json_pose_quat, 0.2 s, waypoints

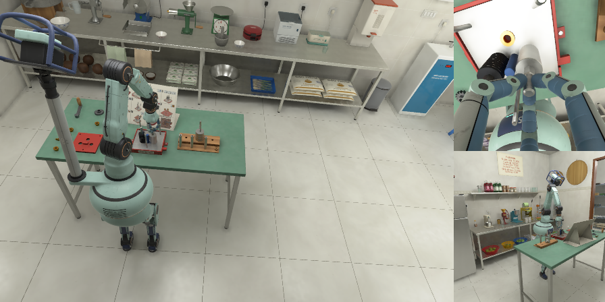R 299 -120 146, -2 0 -100, -73 -68 2, 7, tips 0 -12 146, 10 6 146, -10 6 147. Base. Camera -1055 -401 1437, 68 -11 -73, -3 -99 11
{"arm": {"position": [0.299, -0.120, 0.146], "rotation": [0.004, 0.916, -0.400, -0.011], "gripper": 0.007, "thumb": [0.000, -0.012, 0.146], "index": [0.010, 0.006, 0.146], "middle": [-0.010, 0.006, 0.147]}, "base": [0.000, 0.000, 0.000]}

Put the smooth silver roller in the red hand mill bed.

{"arm": {"gripper": 0.012, "thumb": [0.000, -0.015, 0.146], "index": [0.013, 0.008, 0.146], "middle": [-0.014, 0.007, 0.147]}}
